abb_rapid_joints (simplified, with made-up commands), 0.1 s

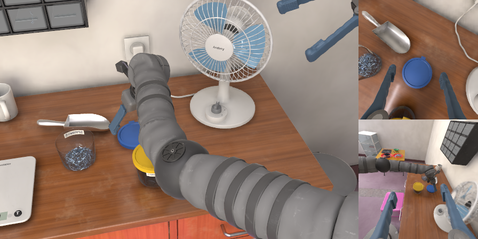R joints 67 51 -30 143 -127 92 -12, 424 -85 427, 55 67 -50, 84 -48 27, 124. L joints 73 9 -73 47 -145 77 5, 783 72 69, 42 -9 -90, -22 -98 0, 124. Camera 82 585 801, 54 -53 -65, -71 -71 -1
T_ROB_R: MoveAbsJ [66.5,50.8,-29.7,143.1,-127.3,91.7,-11.5], v10, fine, tool0;
T_ROB_R: g_MoveTo 124.0;
T_ROB_L: MoveAbsJ [72.6,9.0,-73.2,47.5,-144.6,76.7,4.7], v10, fine, tool0;
T_ROB_L: g_MoveTo 124.0;

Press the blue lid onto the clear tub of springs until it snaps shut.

T_ROB_L: MoveAbsJ [71.1,6.1,-72.4,40.9,-143.8,72.4,3.0], v300, fine, tool0;
